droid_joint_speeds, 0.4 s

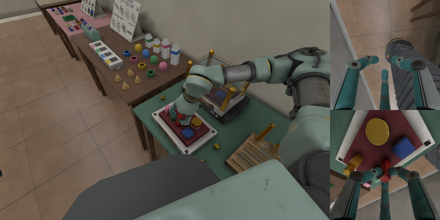R joints 83 55 -99 127 -134 85 111, 415 -214 115, 15 13 -98, -50 87 4, 19, tips 0 -17 146, 15 8 146, -16 9 146. L joints 121 78 -106 138 -114 117 -27, 299 344 272, 0 0 -100, 67 -74 0, 34, tips 0 25 146, 21 -13 147, -22 -13 147. Torso joints 406. Base. Camera 93 -26 635, 58 -21 -79, -34 -94 0

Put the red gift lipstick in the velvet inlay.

[-0.03, -0.01, -0.01, -0.02, -0.03, -0.01, 0.00, 0.97, 0.000, 0.004, -0.002, -0.001, 0.003, 0.000, 0.000, 0.001, 0.003, 0.00, 0.00, 0.00, 0.00, 0.00, 0.00, 0.00, 0.76, 0.000, 0.000, 0.000, 0.000, 0.000, 0.000, 0.000, 0.000, 0.000, 0.000, 0.000, 0.000, 0.000]
